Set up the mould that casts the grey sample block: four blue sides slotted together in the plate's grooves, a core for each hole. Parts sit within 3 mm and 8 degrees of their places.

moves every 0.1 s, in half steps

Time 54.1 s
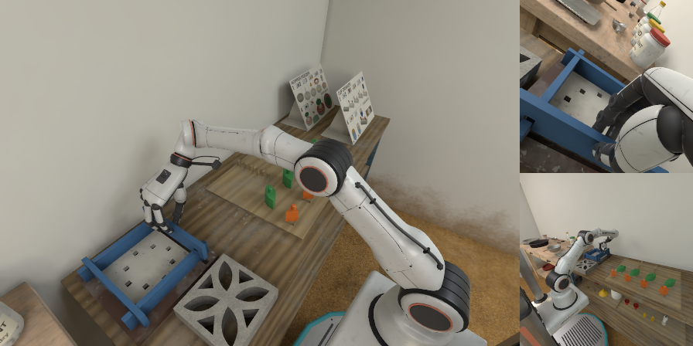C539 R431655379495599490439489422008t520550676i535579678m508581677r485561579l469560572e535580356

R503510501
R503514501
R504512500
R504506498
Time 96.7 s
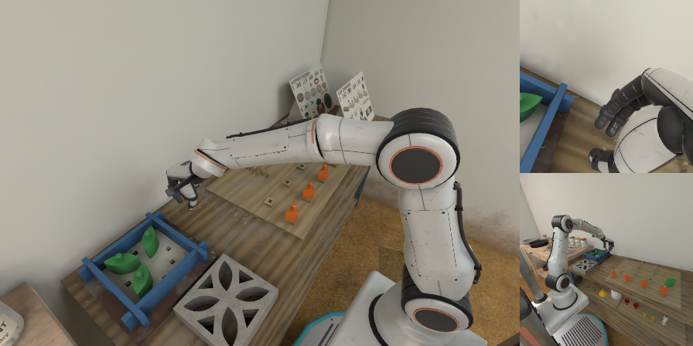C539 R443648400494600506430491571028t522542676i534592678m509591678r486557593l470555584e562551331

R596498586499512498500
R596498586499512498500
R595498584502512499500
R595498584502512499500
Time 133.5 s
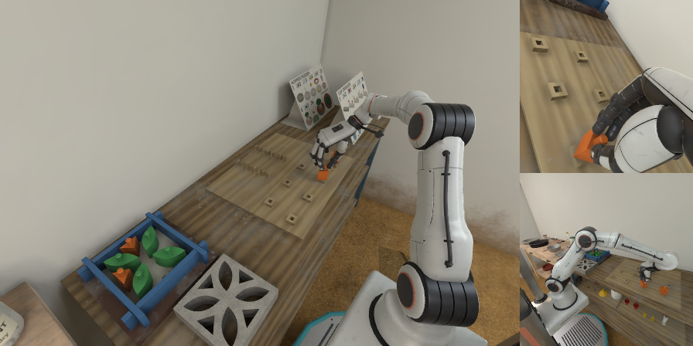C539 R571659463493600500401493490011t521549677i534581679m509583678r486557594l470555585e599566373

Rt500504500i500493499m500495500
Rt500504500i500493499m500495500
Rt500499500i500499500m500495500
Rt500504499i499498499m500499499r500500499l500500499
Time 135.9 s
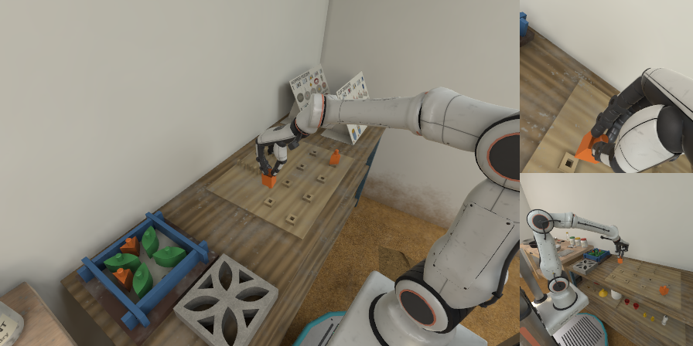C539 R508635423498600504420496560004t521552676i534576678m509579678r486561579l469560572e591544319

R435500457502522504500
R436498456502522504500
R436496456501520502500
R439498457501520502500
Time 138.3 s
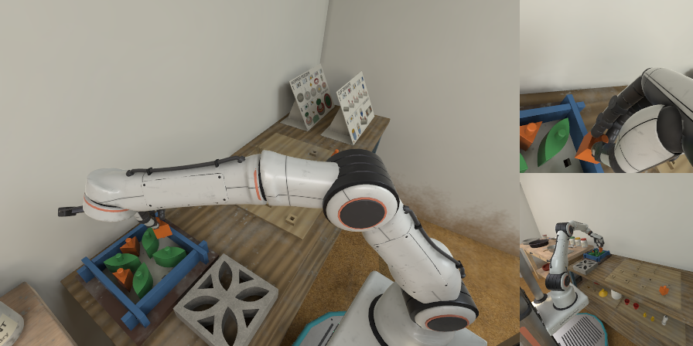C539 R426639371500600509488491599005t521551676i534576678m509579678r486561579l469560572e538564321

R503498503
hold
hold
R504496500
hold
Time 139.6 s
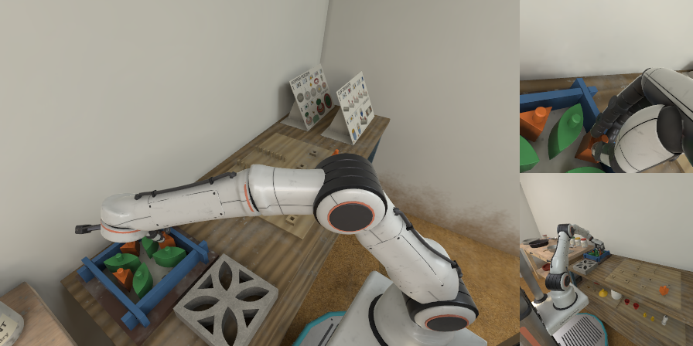C539 R426657371498600508492492599005t521551676i534575678m509579678r486561579l469560572e535566321

R503518501t501508498
hold
Rt502510497
R503500501t502509497m500496498
hold
Rt501504499i499498499m500498499
Rt500500501i500499500m500500501
Rt500499500i500501500m500501500
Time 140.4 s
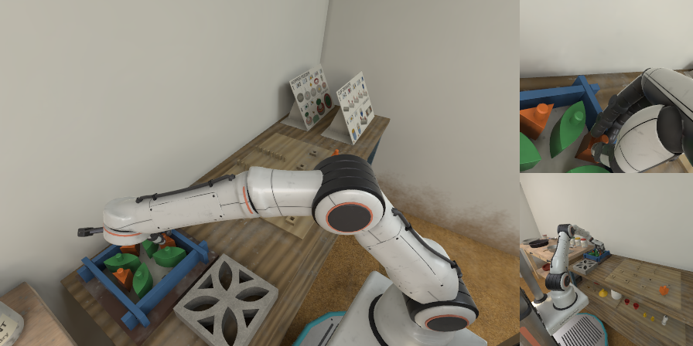C539 R426658371498600508492492599006t521550677i534576678m509579678r486561579l469560572e534567321

Rt500499500i500502500m500502500
R502500499t500498500i500503500m500503500
Rt500497500i500503500m500503500
Rt500492500i500512500m500510500r500498505l501498504
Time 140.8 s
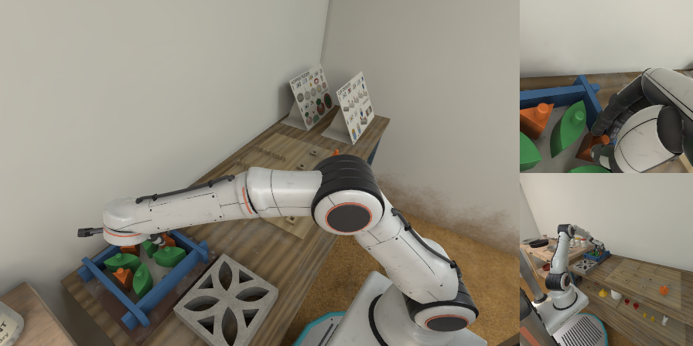C539 R426659371498600508492492599012t521547677i534579678m509583678r486561579l469559572e534567321

Ri500512500l500498504
Rt500496500r500497510l501497508
Ri499504500r500499506l500499505
Rr500500505l500500504
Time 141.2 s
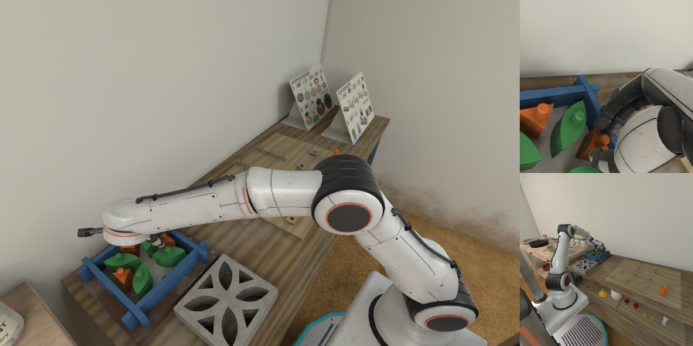C539 R426659371498600508492492599028t521542677i534591678m509591678r486558589l469556580e534567321

Rr500500503l500500502
R503484501r500500503l501500502
R505458502l501500502
R525444517r500499502l501500502
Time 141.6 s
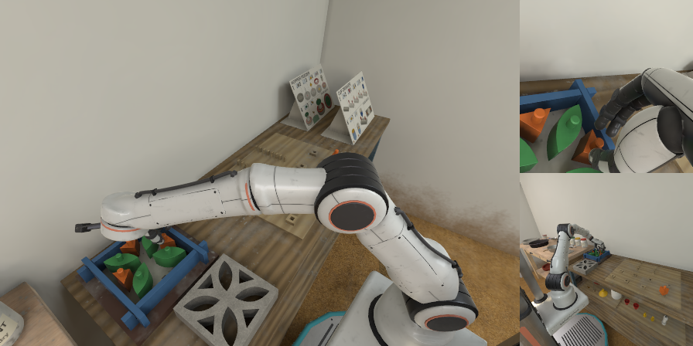C539 R427653372498600508492492599028t521542677i533591678m509591678r486558592l469557583e535566321

R559450544500502500500
R589468565500504500500l500499501
R601484573500506500500l500499501
R607494577499510498500
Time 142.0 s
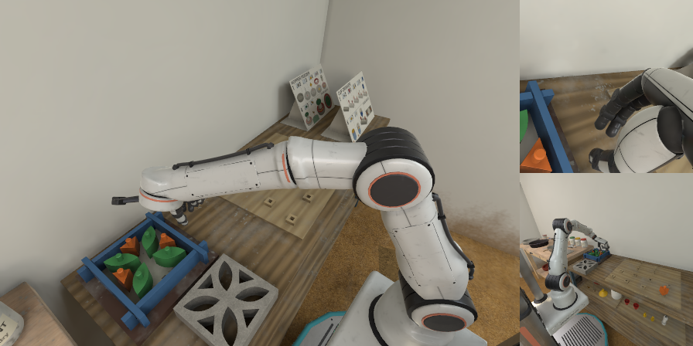C539 R443648384498600508495492600028t521542677i533591678m509591678r486557593l469556584e549557324

R608498579499510498500
R605498578499510498500
R607498577501512497500
R605498578502512499500
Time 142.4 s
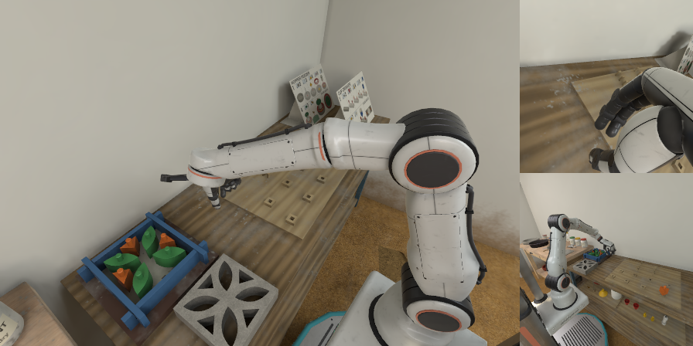C539 R469648403499600507504493600028t521542677i533591678m509591678r486557593l469555584e562550327

R605498578502512499500
R605498578501512497500
R605498578501510497500
R605500578501510497500
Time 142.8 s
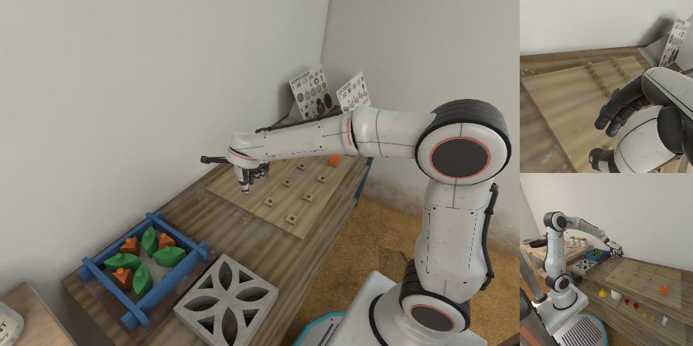C539 R492648420499600506511494599028t521542677i533591678m509591678r486557593l469555584e573547328

R607498577501512497500
R604498576502512499500
R605498578504512498500
R605498578503512497500
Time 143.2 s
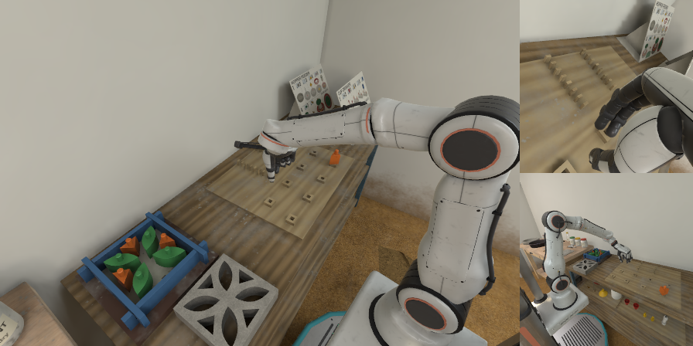C539 R516648437500600506519494598028t521542677i533591678m509591678r486557593l469555584e579546329

R603496578501512497500
R603496578502510499500
R606498579504510498500
R605498578503512497500
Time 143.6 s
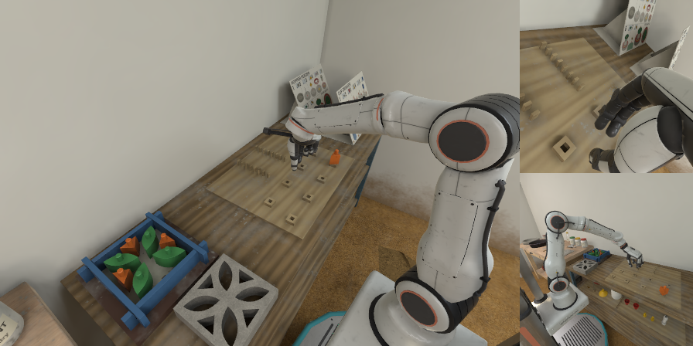C539 R539648454501600506527494596028t521542677i533591678m509591678r486557593l469555584e583546333

R603498578503512497500
R603498578504510498500
R605498578502512499500
R604498580504512498500
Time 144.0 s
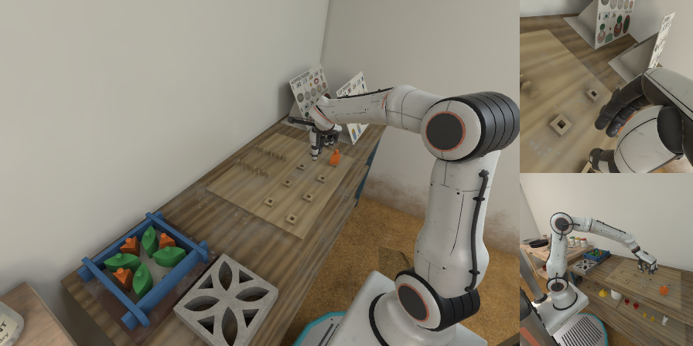C539 R563648471502600505535495594028t521542677i533591678m509591678r486557593l469555584e585548341

R602498579503510497500
R600500576503508497500
R596504573504506498500
R580512560504504498500
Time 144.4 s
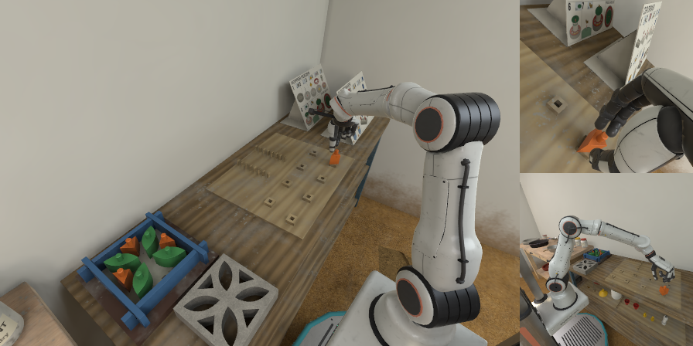C539 R584649487503600505540495592028t521542677i533591678m509591678r486557593l469555584e588552353

R554522542
R530522522
R510510508
hold
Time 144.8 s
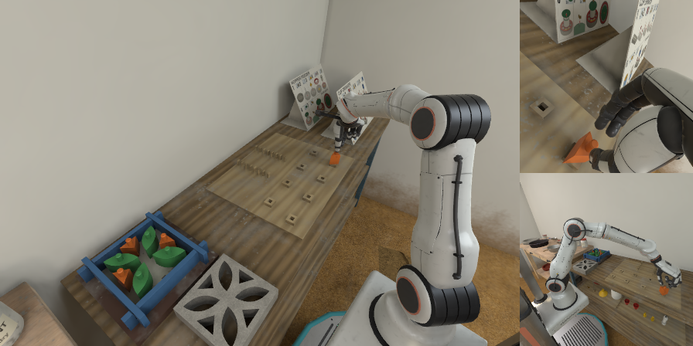C539 R590653492503600506540494591028t521542677i533591678m509591678r486557593l469555584e590555358

hold
hold
hold
hold
R496498495
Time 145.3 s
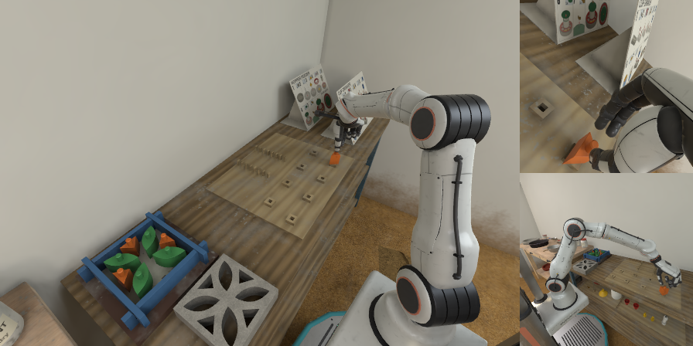C539 R590652492503600506540493591028t521542677i533591678m509591678r486557593l469555584e589555358

hold
hold
hold
R499510498t500506500i500496500m500495500
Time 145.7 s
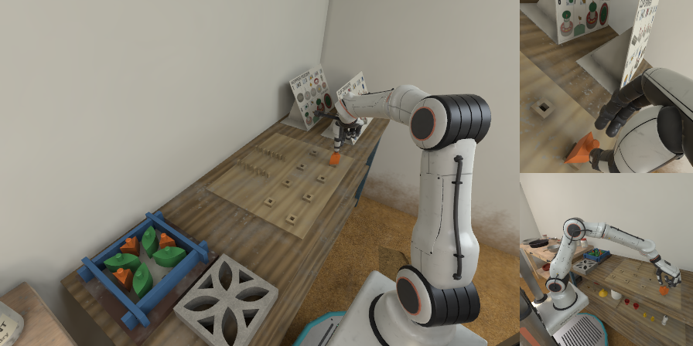C539 R590653492504600506540493591028t521542677i533591678m509591678r486557593l469555584e589555358

R499522498
R501528497i500496500m500495500
R502526499t500505500i500496500m500495500
R501516497t500505500i500496500m500495500
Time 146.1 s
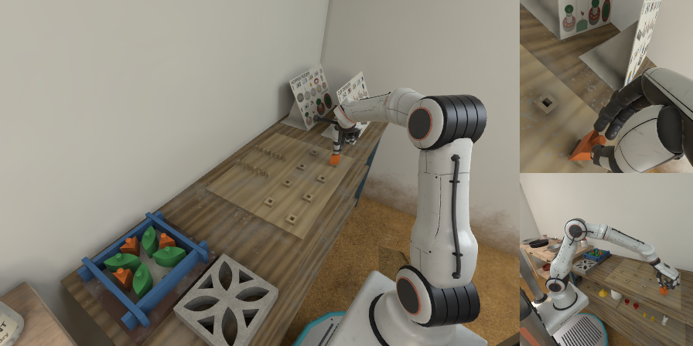C539 R590658492503600506540493591016t521548677i533586678m509585678r486557593l469555584e589556360

Rt500505500i500496500m500495500
Rt500505500i500496500m500495500
Rt500500499i500496500m500499499
Ri500496500m500500499
